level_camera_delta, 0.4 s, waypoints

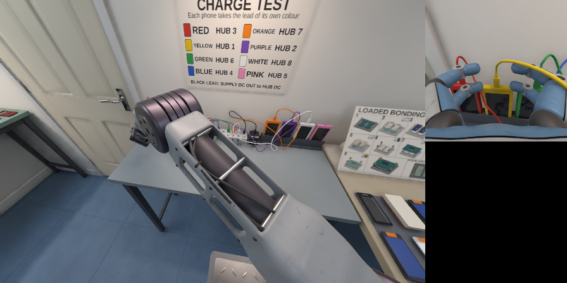R -289 380 713, 4 -4 100, 100 2 -4, 48, tips 19 -32 131, 18 31 130, -18 32 131, -18 -31 130. Base. Head 9 42. Camera 1415, 0 67 74, 100 0 0

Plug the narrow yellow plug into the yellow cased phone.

R499495430498499498499t500500500i500500501m500501500r500499500 B500500500 E500500
